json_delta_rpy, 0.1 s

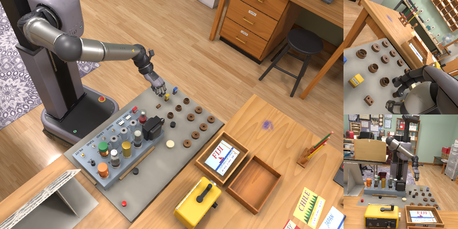R 555 -33 123, 7 -1 -100, 97 -21 7, 25, tips 13 21 104, 20 58 105, 5 58 106, -8 34 55. Base. Camera 864 -747 1089, -17 54 -82, 89 44 11

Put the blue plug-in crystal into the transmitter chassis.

{"arm": {"position": {"x": 9.1, "y": 23.0, "z": -6.6}, "rotation": {"roll": 0.2, "pitch": 0.8, "yaw": -0.6}, "grip": 0.32}}
